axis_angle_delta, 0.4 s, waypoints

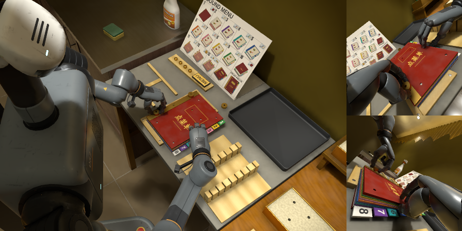R 424 261 41, 7 64 -77, 8 76 64, 12, tips 17 32 124, 25 61 125, 6 61 124, -14 61 121. L 288 391 57, 2 -5 -100, -98 -20 -1, 17, tips 16 -29 124, 25 -64 125, 6 -61 124, -14 -43 57. Base. Camera 261 -396 1042, 8 61 -79, 99 -13 -1

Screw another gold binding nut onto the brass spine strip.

right position: 0.0 0.1 0.0; rotation: 0.40 0.91 0.09 0.1; gripper: 1.1; thumb: 0.1 0.1 0.0; index: 0.0 0.1 0.0; middle: 0.0 -0.2 0.0; ring: 0.0 -0.1 0.0
left position: 0.2 0.1 0.0; rotation: 0.00 0.00 -1.00 34.1; gripper: 0.1; thumb: 0.2 -2.1 -0.6; index: -0.1 1.5 -0.5; middle: 0.0 0.6 -0.1; ring: 0.0 0.1 0.0
base: 0.0 0.0 0.0
